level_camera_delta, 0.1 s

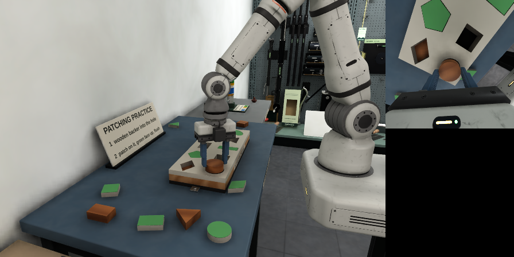R 60 343 723, 0 100 0, 96 0 27, 54. Base. Camera 420, 0 32 95, 100 1 0

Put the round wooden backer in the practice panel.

R500506501500500500496 B500500500
